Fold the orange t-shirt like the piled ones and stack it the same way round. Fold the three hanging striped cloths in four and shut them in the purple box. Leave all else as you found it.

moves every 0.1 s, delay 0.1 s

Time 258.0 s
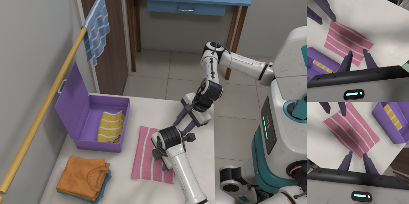C548 R530742430464593504458480588044e568695499 L510742393496597523541522412044e547706317

R498501491495514495500e496488490 L493500505495514498500e494488519
R498501491496515496500e496491491 L493501505494514497500e495483520
R499501491496515496500 L493501505494514497500e494484522
R499501491495514496500e497501495 L494502505495514497500e496485521
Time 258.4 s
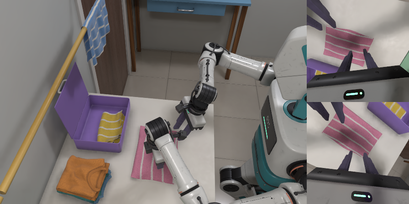C548 R529742426472596505478488597044e566692494 L507743395505599514522513403044e544700327

R498502491495514496500e496503490 L493502506495514498500e496485522
R498502490496515496500 L493502506495514498500e497487525
R499503489496515496500 L494503506495515497500e499488526
R498503489495514496500 L493503506495515497500e501487527
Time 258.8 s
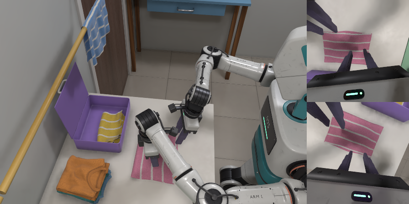C548 R528743421479598504500496600044e564693489 L504744398512599505500505400044e543694338

R498503491495513497500 L493503506495513498500
R499502494497508498500 L496502503497508499500
hold
hold
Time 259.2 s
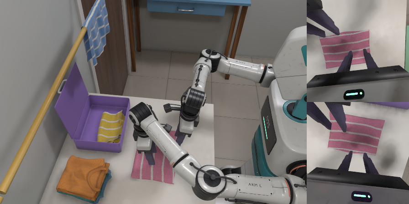C548 R528744419483599502513500599044e563694486 L503745399515599498486500401044e543691346

hold
hold
hold
R501500500 B501500500
R502500500 L502500500 B502500500
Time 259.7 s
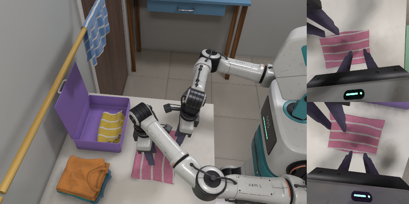C548 R528744419483598502513500599044e563694487 L503745399514599498487500401044e543691346

R503500500 L503500500 B504500500
R505500499 L505500499 B505500500
R507500499 L507500499 B507500500
R508500499 L509500499 B508500500
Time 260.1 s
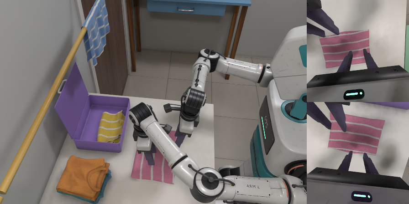C548 R528744419483598502512500599044e561694487 L503745399514599499487500401044e541692344

R509500499 L509500499 B510500500
R511500498 L511500499 B511500500
R512500498 L512500498 B512500500
R513501499 L513500498 B513500500
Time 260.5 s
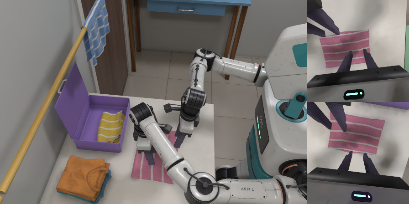C548 R528744418483598502513500599044e556695488 L503745399514599498487500401044e536692340

R514500499 L514500499 B515500500
R515500498 L515500498 B515500500
R515500497 L515500498 B515500500
R516500497 L516500498 B516500500
